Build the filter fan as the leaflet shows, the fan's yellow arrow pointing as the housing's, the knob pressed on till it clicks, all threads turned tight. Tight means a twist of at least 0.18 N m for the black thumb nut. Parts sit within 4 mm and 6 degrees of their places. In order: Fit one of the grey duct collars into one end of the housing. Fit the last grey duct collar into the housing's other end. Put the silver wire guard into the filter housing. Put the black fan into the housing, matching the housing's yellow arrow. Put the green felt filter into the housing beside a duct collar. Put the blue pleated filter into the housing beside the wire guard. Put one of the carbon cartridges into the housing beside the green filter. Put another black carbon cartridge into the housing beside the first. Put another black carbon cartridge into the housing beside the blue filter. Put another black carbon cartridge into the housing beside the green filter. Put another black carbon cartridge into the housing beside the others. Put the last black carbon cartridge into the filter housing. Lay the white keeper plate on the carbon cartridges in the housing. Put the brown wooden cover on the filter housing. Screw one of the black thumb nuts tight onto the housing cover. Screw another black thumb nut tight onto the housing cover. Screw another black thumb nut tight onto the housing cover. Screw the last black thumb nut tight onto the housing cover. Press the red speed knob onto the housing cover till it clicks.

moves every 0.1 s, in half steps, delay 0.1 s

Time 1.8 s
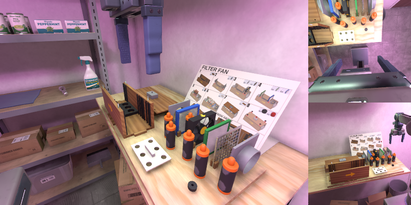C525 R490513316500600500548500412110e410455279

hold
B498500504
B493500514
B487500529
B480499544
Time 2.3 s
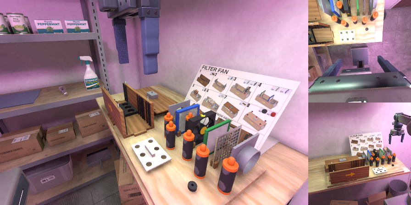C525 R488513317500600500550500414110e409455278

R496498501 B474499556
B469498564
B466498570
R498500500 B464497575
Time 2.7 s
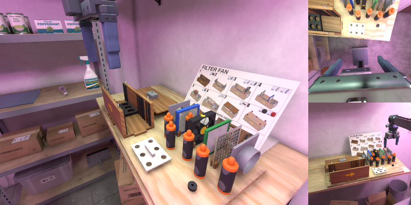C525 R467513329500600500564500423110e398455277

B464497577
R500500500 B464497575
B466498570
B469498563
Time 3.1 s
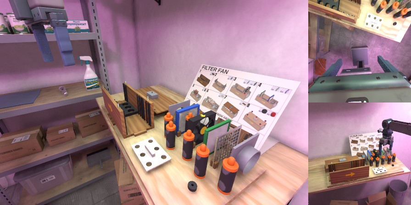C525 R438513338500600500580500439110e382455272

B474498555
B479499543
R502500500 B486499529
B492499515
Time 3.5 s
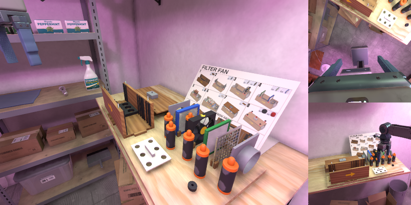C525 R417513339500600500588500452110e371455266

R506502501 B501499507
R504502501 B513499509
B527500519
R501502506 B540501533
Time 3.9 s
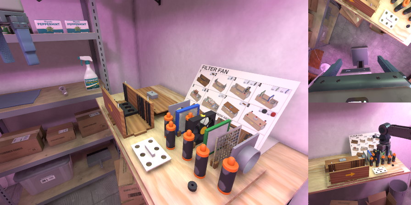C525 R416513342500600500589500454110e370455266

B551502542
R497500504 B558502546
B563503548
B564503549
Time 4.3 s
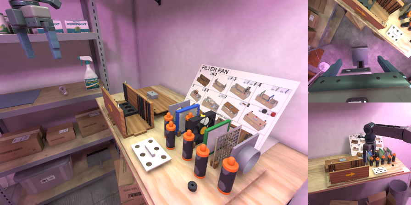C525 R413513369500600500593500464110e376455286

B561503547
B555502541
B547502535
B536501526
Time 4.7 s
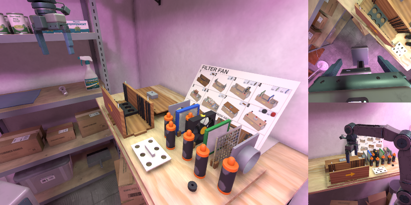C525 R405513399500600500597500477110e379455312

B522501517
R501498494 B509501505
B503501494
B504501481
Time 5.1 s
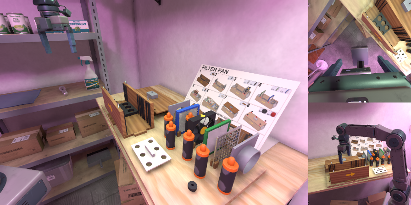C525 R402513408500600500598500481110e380455323

B508500469
R503502504 B513500458
R504500501 B516500449
B519500441
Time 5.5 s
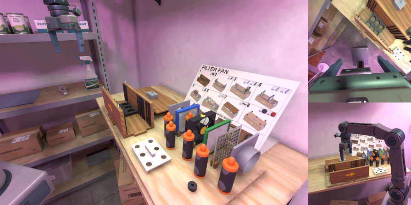C525 R413513409500600500596500472110e383455325

R502500500 B521499433
B523499426
B524499421
B525499418
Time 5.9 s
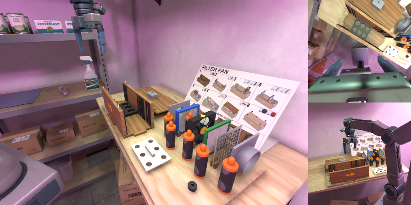C525 R438513407500600500589500454110e392455331

R500500498 B526498415
B526498414
B526498417
B525498422
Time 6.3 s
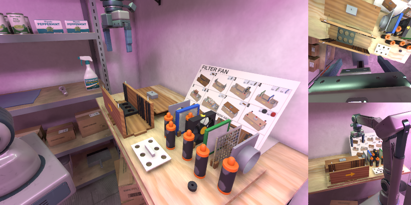C525 R468513398500600500575500434110e404455335

B523498426
B521499433
B518499442
B515499451
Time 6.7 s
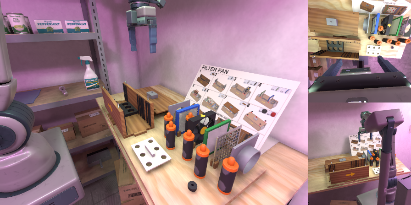C525 R490513385500600500560500420110e415455337

R498500502 B512499460
B509499472
B506500485
R498500502
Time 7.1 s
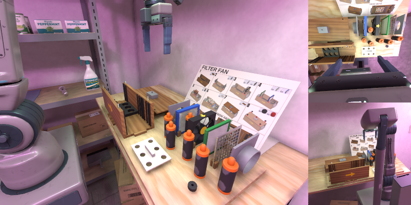C525 R501513377500600500551500414110e422455337

hold
hold
hold
hold
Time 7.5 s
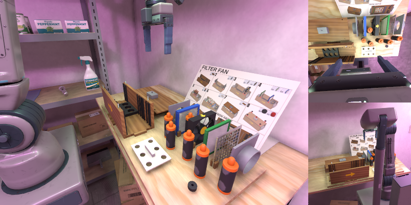C525 R501513377500600500551500414110e423455337

hold
R517500510500500500460
R535500523500502500460
R561502540500502500460
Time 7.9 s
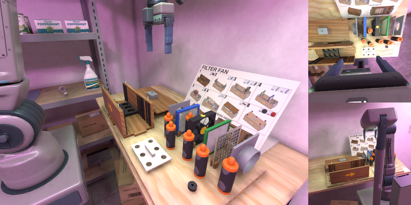C525 R503513378500600500551500414087e424456337

R578504553500504500460
R582514555500504500468
R576528550
R558552538500502500500
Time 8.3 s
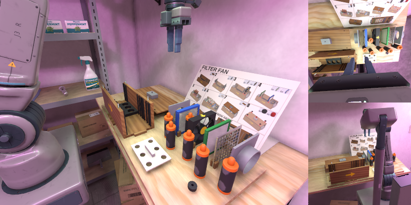C525 R519515389499600499549500413030e440461346

R539574525
R521592513502502498500
R507602505
R500606500
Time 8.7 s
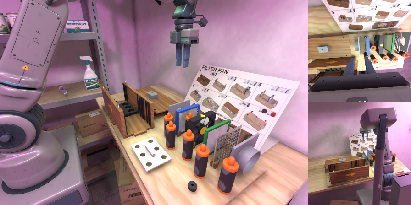C525 R526532394500600500548500412030e449467351

R498606500
R500604500
R500598498
R500578498
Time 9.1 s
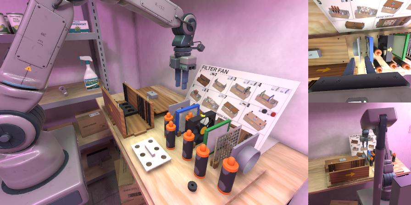C525 R526554394500600500548500412030e452469352

R498556500
R500528500
hold
hold
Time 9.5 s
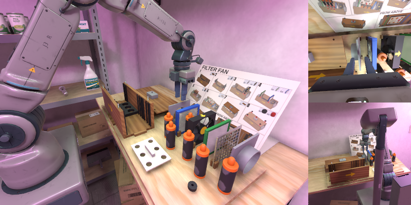C525 R526564394500600500548500412030e455471354

hold
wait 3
R498512500498500500500
R500524500
R500532500
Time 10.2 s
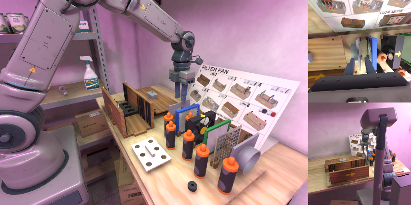C525 R526566393500600499548499412030e456471354

R500534500
R498532500
R500528500
R500516500
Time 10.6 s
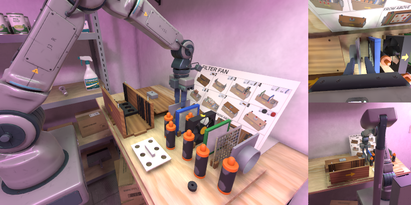C525 R526572394500600499548499412030e458473355

hold
hold
hold
hold
R500500498500498500470
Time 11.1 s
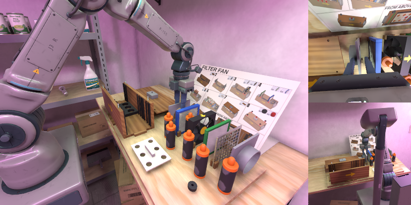C525 R526574394500600499548499412030e458474356

hold
R500500500500500500500
hold
hold
hold
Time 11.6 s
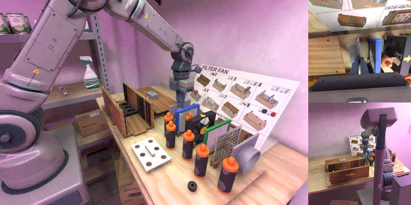C525 R526574393500600499548499413006e458474356

R500480500
R500456500
R500424500
R500402500
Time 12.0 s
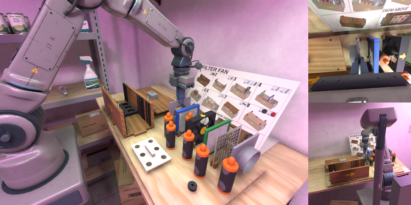C525 R526568394500600499548499413006e457472355

R502390500
R500390500
R496394503
R487402510
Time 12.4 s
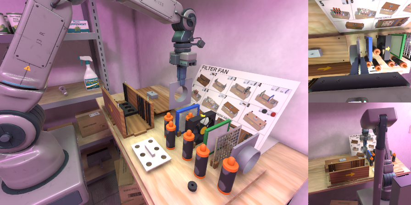C525 R526545394500600499548499412006e451468352

R467424524
R447448537500500498500
R427472551503500496500
R414488559503500496500
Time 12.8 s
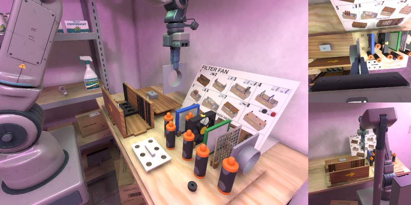C525 R518530399501600500548499412006e445465351

R409498563
R409500565502500498500
R411500563503500496500
R409498563503500496500
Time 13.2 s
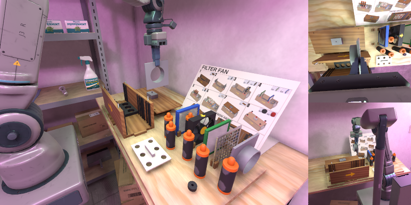C525 R499530413504600501548499412006e435461352

R409498563503500496500
R409500563
R409500563502500498500
R409500563503500496500
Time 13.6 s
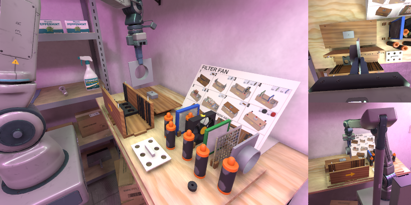C525 R479530426506600502548499412006e427459353

R409498563503500496500
R409498563503498496500
R411500561
R409500561502500498500
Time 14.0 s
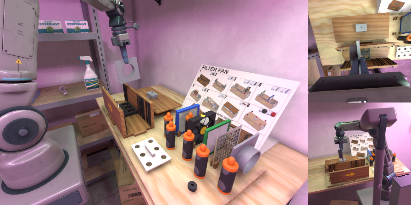C525 R460530440509599504549499413006e423459356

R409498563503500496500
R411500561503500496500
R420504554502500498500
R435510546502500498500
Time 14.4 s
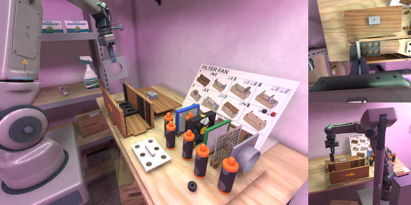C525 R441530453512599505548499412006e420461363

R460520529502500498500
R478530513
R494522503
hold
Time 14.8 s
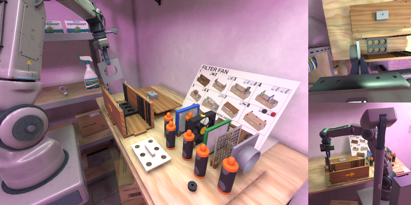C525 R434535458512599506548499412006e419463368

hold
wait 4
R500506498
R500514498
R500522498
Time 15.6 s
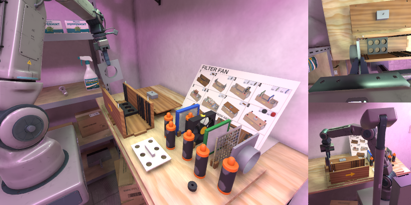C525 R434535458512599506548499412006e419463368

R500526498
R498520500
R496512497499500504500
R504512501494500511500
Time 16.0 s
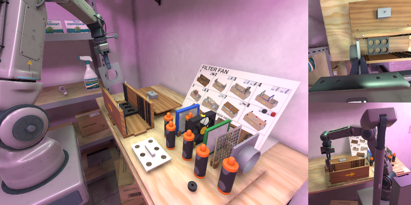C525 R434540458512599506548499412006e419463369

R513518506492500517500
R513526508490500517500
R509530507494500511500
R506538503
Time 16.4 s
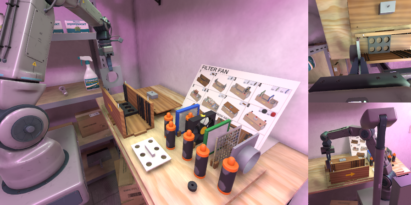C525 R435544459503600501548500412006e423466373

R506548501
R504562501500500500500
R500572500
R500570500
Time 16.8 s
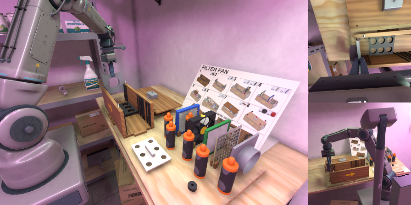C525 R436554460500600500548500412006e425469377

R500562500
R500548500
R500534500
R500520498
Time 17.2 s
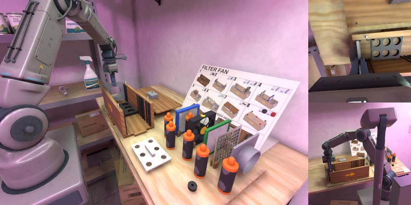C525 R436568460500600500548500412006e427471381

R500510498
R500504500
hold
R500502500
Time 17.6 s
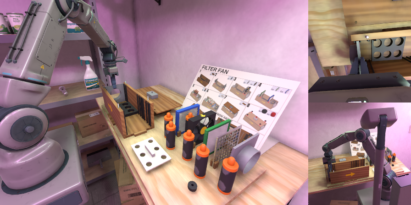C525 R436571460500600500548500412006e427472382

hold
R500502500500500500515
hold
hold
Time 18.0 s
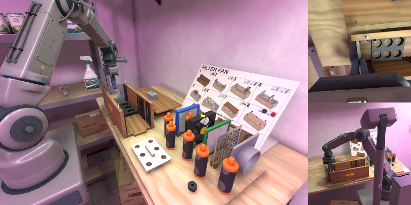C525 R436571460500600500548500412019e427472382

hold
hold
hold
R502478498500500500510
R502454498
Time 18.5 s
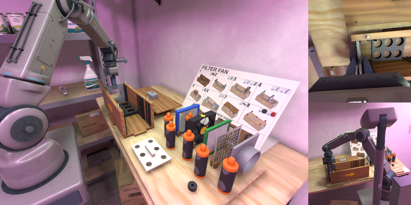C525 R436571460500600500548500412031e427472382

R507434491
R516432482
R537450463
R556472443
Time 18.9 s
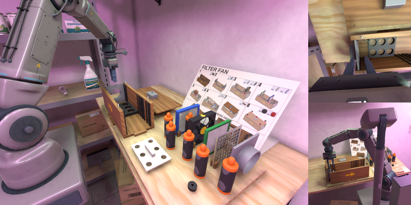C525 R439558457500600500548500413031e426469377

R570490427
R577496419
R582500416
R582500416
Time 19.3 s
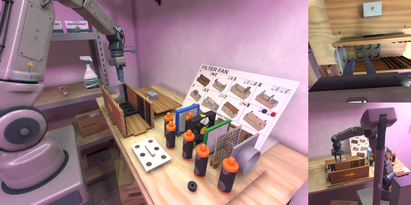C525 R454556441500600500548500412031e427464366

R579500418
R581500418
R581500418
R579500418
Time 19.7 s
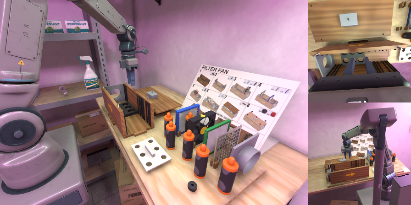C525 R471556424500600500548500412031e429461356

R579500418
R581500418
R582500416
R581500418
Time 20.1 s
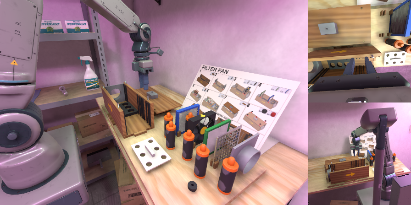C525 R488556406499600500548500412031e432460350

R579500418
R579500418
R581500418
R581500418
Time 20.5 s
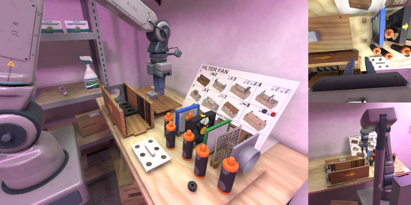C525 R505556389499600500548500412031e437460346

R581500418e539512479
R579500418e543514477
R579500418
R579500418
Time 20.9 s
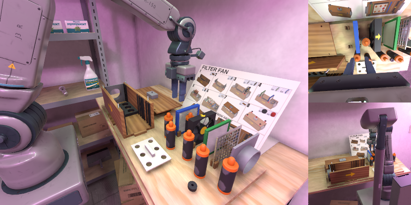C525 R522556371499600500548500412031e445463342

R581500418
R581500418
R581500418
R579500418
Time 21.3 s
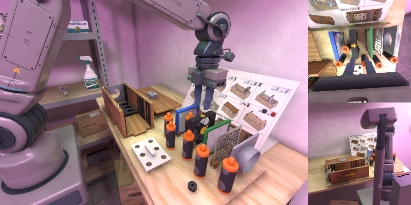C525 R539556354499600500548500413031e456468338

R579500418
R579502420
R568512430
R554524445
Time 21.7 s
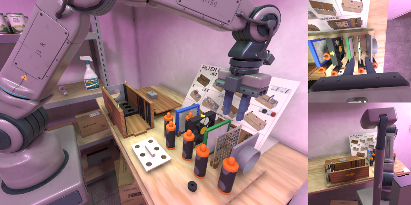C525 R555556336499600500548500412031e468477333

R533536466
R516542484
R504528497
R500510500
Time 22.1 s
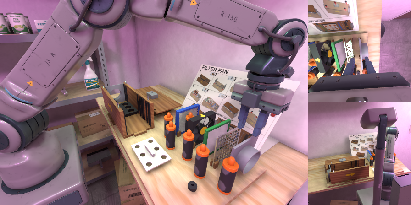C525 R562563330499600500548500412031e476484330

hold
hold
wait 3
R500512500
R498524498500502498500
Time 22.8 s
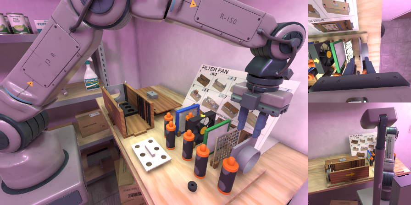C525 R562564330500600500548500413031e476484330

R498534498
R498536498
R498534500
R500528500
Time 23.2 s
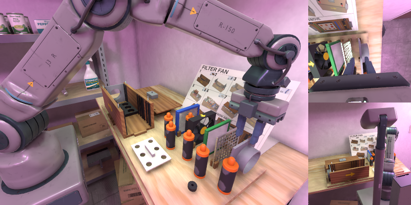C525 R561570330500600500548500412031e477485329

R500516500
hold
hold
hold
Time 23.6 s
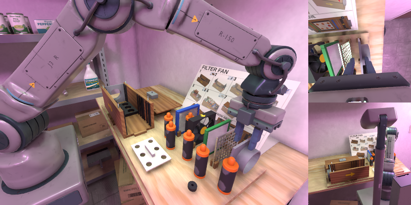C525 R561574330500600500548500412031e478486329

R500500500500500500470
hold
hold
hold
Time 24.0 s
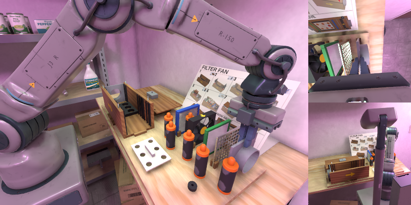C525 R561574330500600500548500412006e478486329

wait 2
R500478500
R500454500
R500424500
R500404500
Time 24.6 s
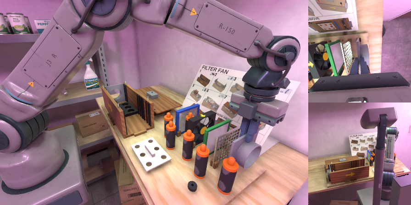C525 R561568330500600500548500412006e477485329

R500390500
R500388500
R496392503
R487402508
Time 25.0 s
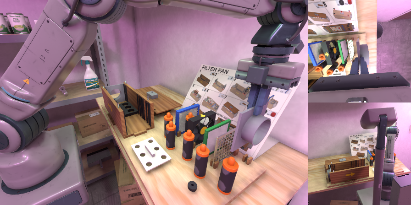C525 R561545330501600500548500412006e473481329

R465424520
R445446533502500498500
R423470546503500496500
R410488555503498496500
